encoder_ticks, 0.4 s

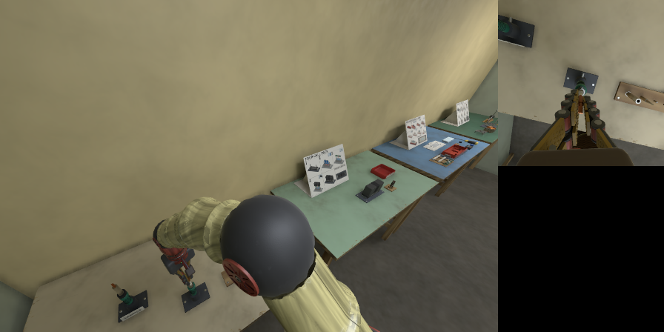R joints -40 7 28 100 0 45 6, 421 332 193, 0 0 -100, 57 -82 0, 7. Torso joints 244. Base. Camera 62 176 933, 80 -18 -57, -22 -98 0
1589,2124,2370,3188,2046,2558,2115,7,244,0,0,2048

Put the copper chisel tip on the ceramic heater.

1588,2127,2372,3188,2046,2552,2115,21,244,0,0,2048
